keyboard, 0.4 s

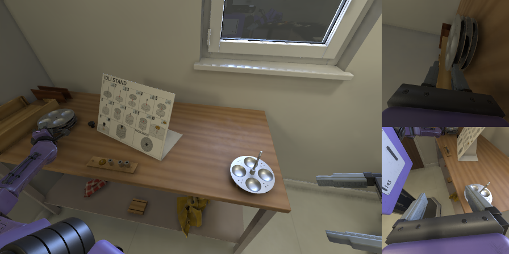R 267 320 133, -76 56 33, 32 -12 94, 94. L -703 522 587, -56 7 83, 4 100 -6, 33. Base. Head 27 41. Camera 1412, 0 66 75, 100 0 0

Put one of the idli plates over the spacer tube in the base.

L> a8 f1 w12 x17
